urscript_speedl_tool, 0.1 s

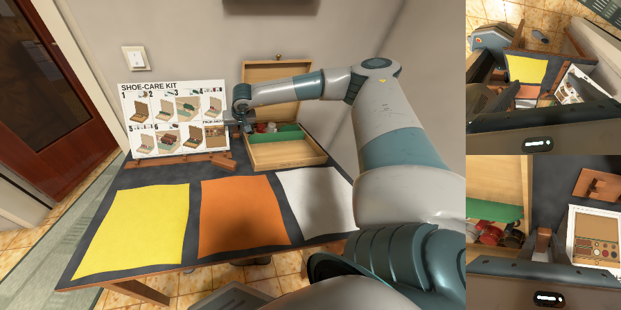R 15 423 638, -8 87 49, -99 0 -15, 35. L -525 177 231, 45 87 22, -45 0 89, 128. Head -26 41. Camera 459, 0 66 75, 100 0 0

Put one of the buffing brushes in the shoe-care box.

speedl(in_tool([0.015, 0.003, -0.037, 0.00, 0.00, 0.00]), a=5) # right
rq_move(202) # right
speedl(in_tool([0.000, 0.000, 0.000, 0.00, 0.00, 0.00]), a=5) # left
rq_move(0) # left
set_head([0.00, 0.00])
